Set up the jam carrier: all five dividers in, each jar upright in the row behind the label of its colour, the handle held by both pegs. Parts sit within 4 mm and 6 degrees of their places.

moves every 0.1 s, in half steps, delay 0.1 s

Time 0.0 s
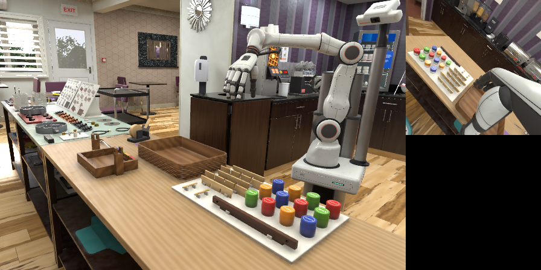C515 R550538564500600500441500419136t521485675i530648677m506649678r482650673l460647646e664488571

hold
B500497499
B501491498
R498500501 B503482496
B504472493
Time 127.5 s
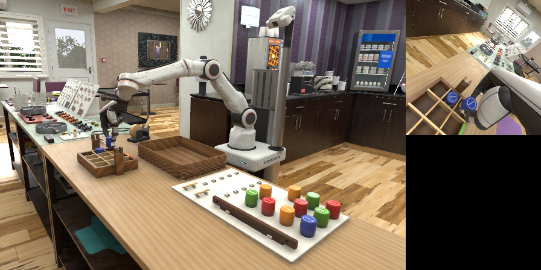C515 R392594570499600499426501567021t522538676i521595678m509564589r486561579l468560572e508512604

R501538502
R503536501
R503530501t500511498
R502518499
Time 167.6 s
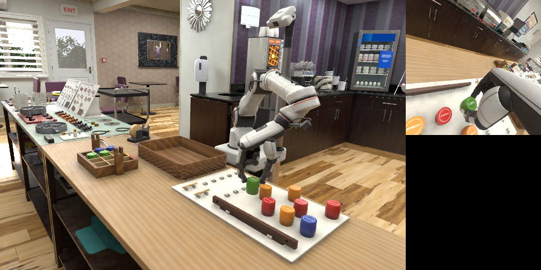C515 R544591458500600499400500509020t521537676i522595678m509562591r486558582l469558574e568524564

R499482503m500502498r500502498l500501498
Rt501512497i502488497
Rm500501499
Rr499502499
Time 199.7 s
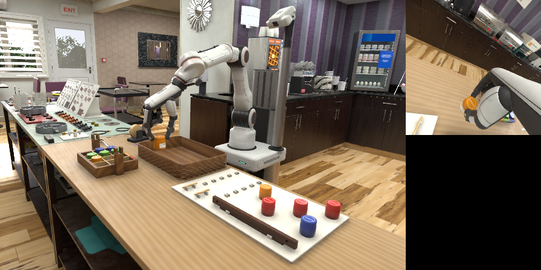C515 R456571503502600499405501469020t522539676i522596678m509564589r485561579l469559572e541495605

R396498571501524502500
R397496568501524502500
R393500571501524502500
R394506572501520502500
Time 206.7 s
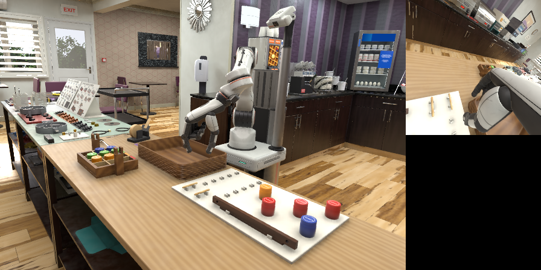C515 R505582494499600499400499509031t521530677i522603678m509562605r486557594l470556584e555497596

R618500448
R618504451
R618506451
R617512449
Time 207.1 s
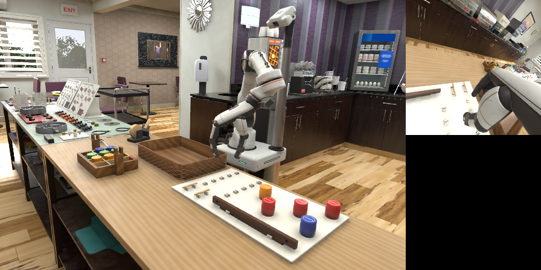C515 R530582482499600499400499510031t521530677i522603678m509562605r486557594l470556584e562502587

R615518450
R604530455
R590540463
R561548474
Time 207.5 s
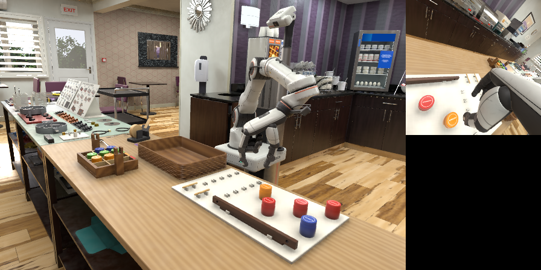C515 R553588472499600500400499509031t521530677i522603678m509562605r486557594l470556584e571511576

R540550485499500498500
R519542493
R506530499
R499514503
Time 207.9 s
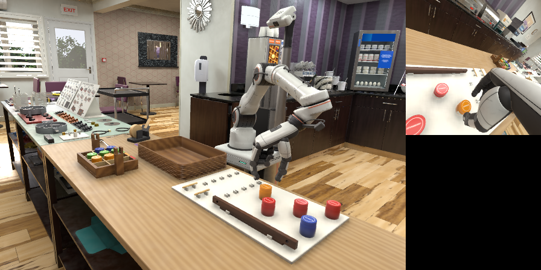C515 R559598470500600500400500510031t521530677i522603678m509562605r486557594l470556584e573515572

R499502503
hold
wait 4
R498498504
hold
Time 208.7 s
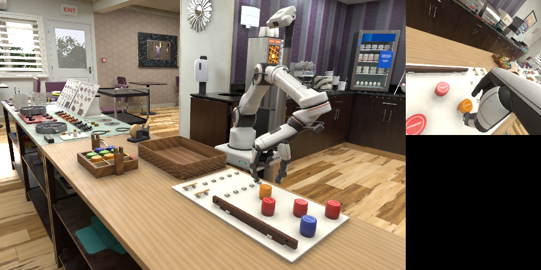C515 R559598470500600499400500509031t521530677i522603678m509562605r486557594l470556584e573514572

hold
hold
R498508501
R498520501
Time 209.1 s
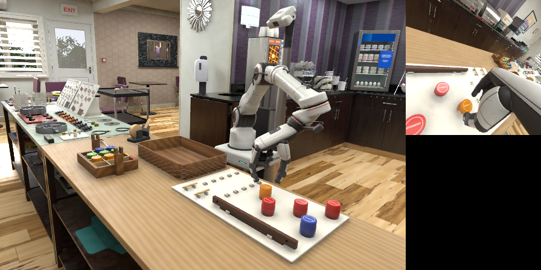C515 R558599470500600499400500509031t521530677i522603678m509562605r486557594l470556584e573514572

R499526503
R499524503t500501500i499498500
R499518503500498500500t501504500i500497500r500500499
R499512503t501501500i500499500r500500501
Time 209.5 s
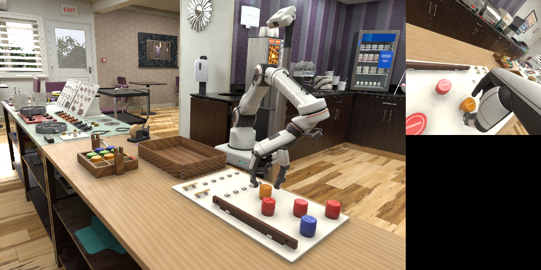C515 R558604470500600500400500509029t521531677i521602678m509562605r486557594l470556584e573516571

R501504502500500500500r500500501
Rt500499500
hold
R499498503t500502500i500497500
Rt500505500i500495500
hold
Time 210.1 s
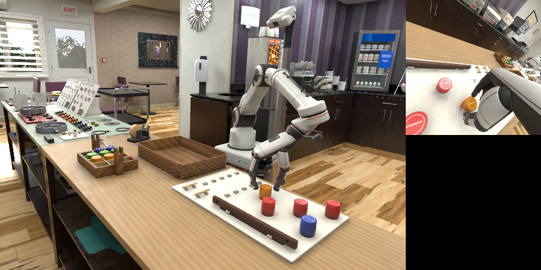C515 R558605470500600500400500509028t522532677i522601678m509562605r486557594l470556584e573516571

Rt500504500i500495500
Rt499504500i499495500
Rt500502499i500497499r500500499
Rt500507498i501492498m500500497r500500496l500500497
Rt501513497i502487497m500500495
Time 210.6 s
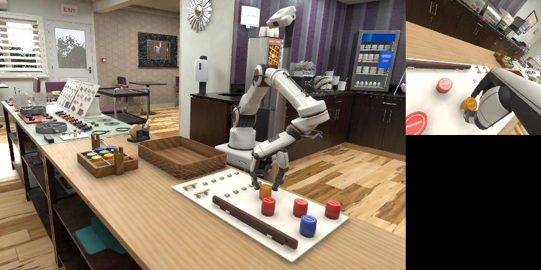C515 R558605470500600500400500509022t521536676i521597678m509562605r486557594l470556584e573516571

R499496503t501514497i501487497r500500496l501501496
R499490503t501515497i501486497m500500495r500500496l501501496
R499484503m500500496r500500496
R499470503m500500496r500501496l500501497
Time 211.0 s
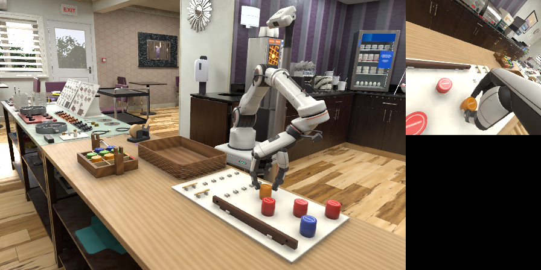C515 R558604470500600500400500509020t522537676i521595678m509562598r486557588l470557579e573515571

R499458503m500500496r500501496l500501497
R501446502t501514497m500500496r500501496l500501497
R501444502t501513497i502487497m500500496r499501496l500501497
R499450503m500501496r499501497l500501497
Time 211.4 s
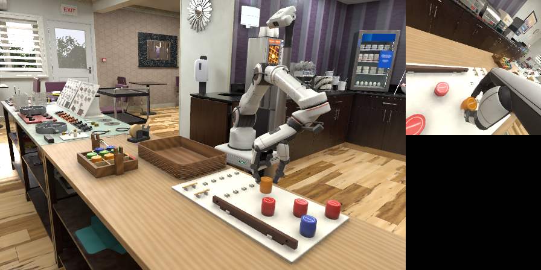C515 R558595470500600499400500509020t522537676i521595678m509562593r486558583l470558575e573514573

R499466503
R498482501t501512497i502488497m500502498r500502498
hold
hold
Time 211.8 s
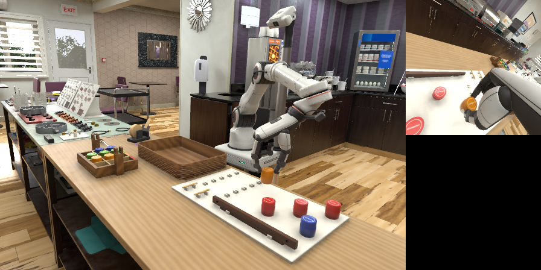C515 R558589470500600500400500509021t522537676i522596678m509564589r486559580l469559573e573513574

hold
R496476505t501514497i502486497r499502499
R487454510
R461434524
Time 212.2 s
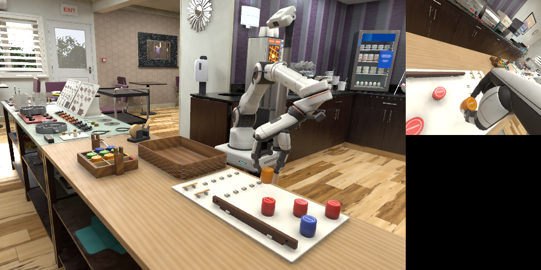C515 R558586470500600500400500509021t522537676i522595678m509564589r486561579l469559572e572512575

R431432540
R407442550
R393460559
R384476564
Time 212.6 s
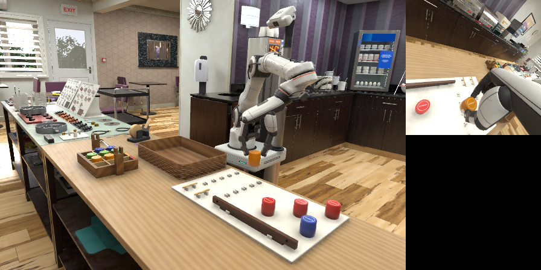C515 R541574479500600499400500509021t521537676i522595678m509564589r485561579l469559572e565502586

R387484565
R386490563t501513498i501487497
R384494564502502503500
R384496564
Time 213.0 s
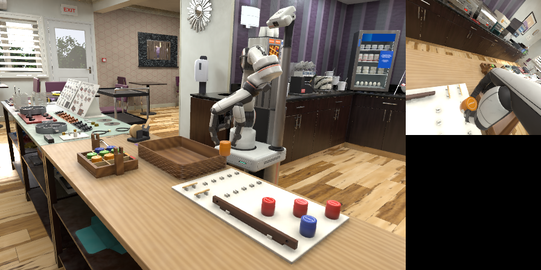C515 R516571492501600500400501509021t521537677i522595678m509564589r485561579l469559572e557496599

R386498563t501512497i501488497
R384498564t501511497i501490497
R387498565t501510498i501491498
R383496565t501509498
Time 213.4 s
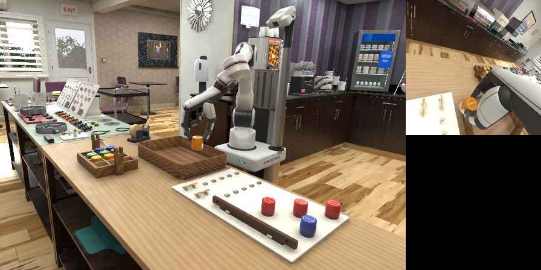C515 R491571506500600500400500509021t522537676i521596678m509564589r485561579l469559572e552493607

R384496564t501512497i502488497
R386498563500500504500i502487497
R383498565t501513497i502486497
R383498565t501514497i502485497
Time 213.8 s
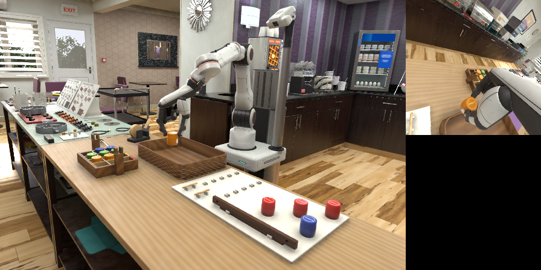C515 R465571519500600501400500509021t522537676i521596678m509564589r485561579l469559572e547492611

R386500563t501515497
R386504563
R383508562t501514497i502486496
R387518560t501512498i502487497
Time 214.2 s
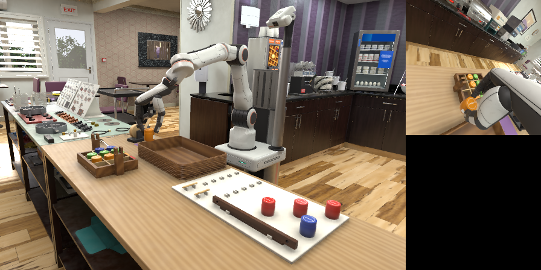C515 R440572533500600501400500509021t522537676i521595678m509564589r485561579l469559572e539494611

R390526561t501511498i502489498
R401540554
R416550547t500511498
R440556532500500504500t500509498i501490498
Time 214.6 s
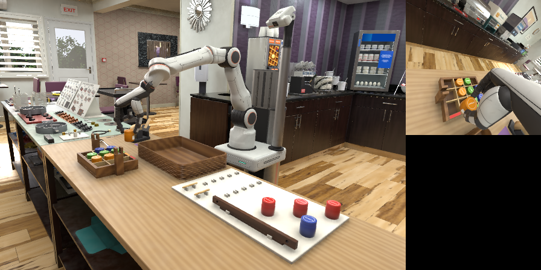C515 R417579545500600501400500509021t522537677i522596678m509564589r485561579l469559572e529498610

R465556519i501491498
R484546508t501508498i501492498
R495532503t501507498
R500514500
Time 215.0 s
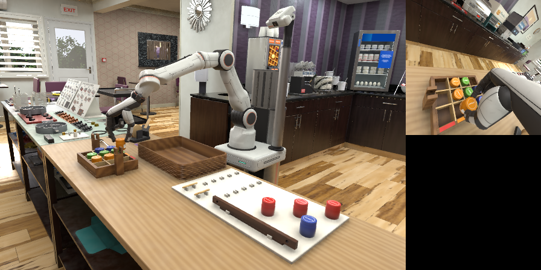C515 R409591549499600501400499509022t521537677i522596678m509564589r485561579l469559572e524500609

Rt501509498i501491498
Rt501512497i501489497
Rt501514497i501487497
hold
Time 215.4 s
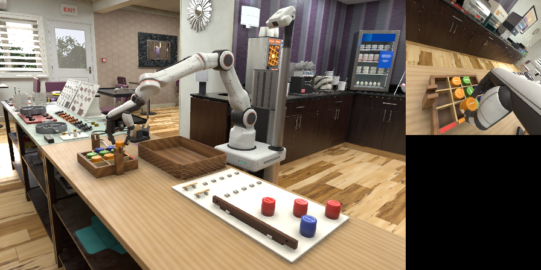C515 R409592549498600501400498509022t522537676i521595678m509564589r485561579l469559572e525500609

Rt501514497i502486497
R503498501
hold
Rt501513498i502487497
hold
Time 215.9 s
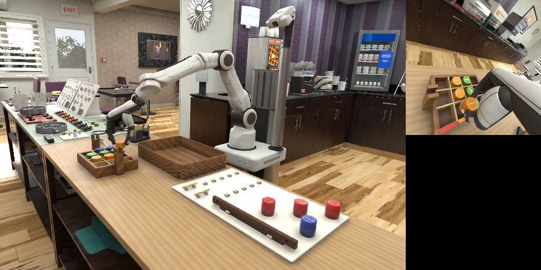C515 R410592549498600501400498509021t522537676i521595678m509564589r485561579l469559572e525500609

hold
Rt501512497i502489497
R501504502t500510498i501490498
R500512500t500509498i501491498
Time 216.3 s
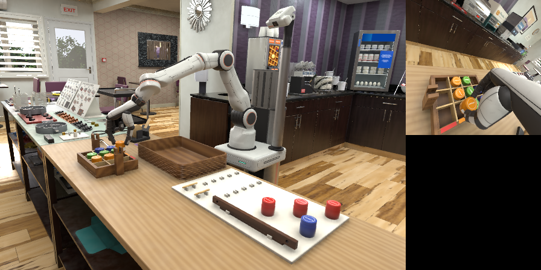C515 R409592549498600501400498509021t522537677i522595678m509564589r485561579l469559572e524500608

R500524500i501490498
R500536500
R501538502
R501536502
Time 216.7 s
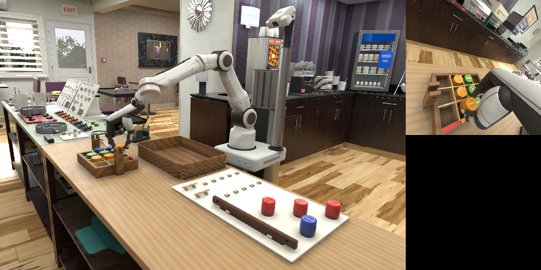C515 R409599548499600501400498509022t521537677i521596678m509564589r485561579l469559572e523502607

R504526502
R503516501
R501506502t501504499i501495499
Rt500501500i500499500l500500501
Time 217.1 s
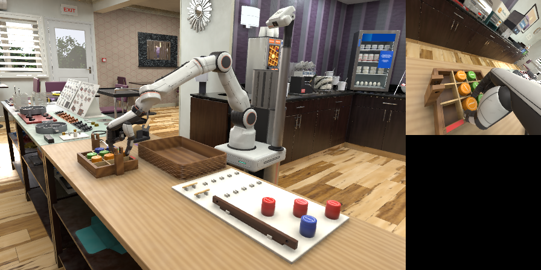C515 R409604548498600501400498509022t521537677i521596678m509564589r485561579l469559572e522502606

R501500502t500499500i500501500l500500501
Rt500498500i500502500l501500500
Rt500497500i500502500l501500500
Rt499497500i500502500
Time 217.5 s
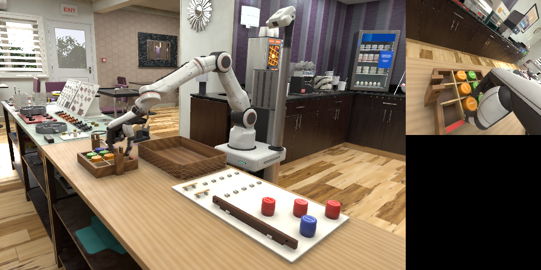C515 R409604548499600501400498509024t522536677i521598678m509564589r485562579l469559573e522502606

Rt499494500i500504500m500498506r501497504l501498503
Rm500497510r500498504l500499505
Rt500495500m500498511r500497509l501496506
Rt500497500m499500509r500499506l501498507
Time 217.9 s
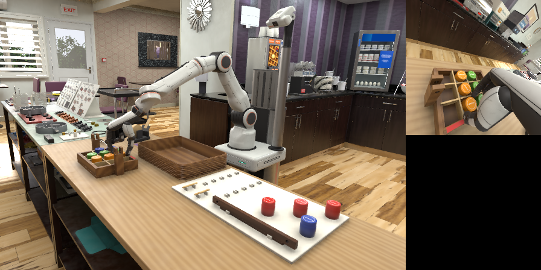C515 R409604548498600501400498509029t521531676i521602678m509561597r486559583l469557577e522502606

Rm499500503l501499506
R501498502m500500503r500500503
Rt500498501i500499500m500500503r500500503l501500502
Rm500501503r500500503
